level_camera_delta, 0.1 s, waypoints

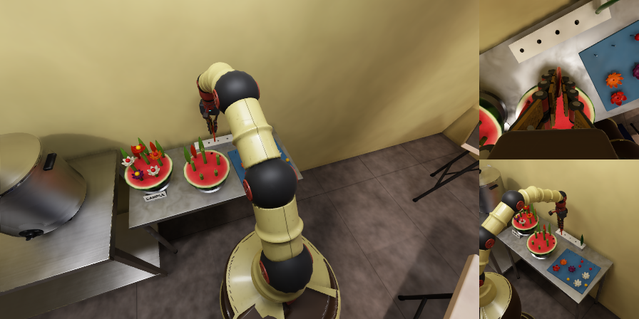R -139 759 763, 0 100 1, 100 1 -9, 7. Camera 982, 0 81 59, 100 0 0

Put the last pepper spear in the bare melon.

R498491477499551500494
